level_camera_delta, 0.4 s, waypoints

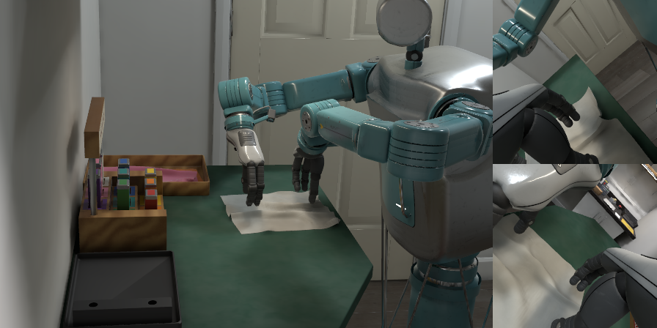R 30 569 1472, 0 100 0, 24 0 -97, 55, tips 15 12 125, 21 81 126, 4 82 125. L 154 569 1501, 0 100 0, 23 0 -97, 55, tips 15 -12 124, 21 -82 125, 4 -82 125. Base. Camera 1416, 1 32 95, 100 -4 0

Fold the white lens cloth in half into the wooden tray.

R497506495502501500494t500505500i500497500m500498500 L502504501500500500489t500494500i500506500m500506500 B500500500
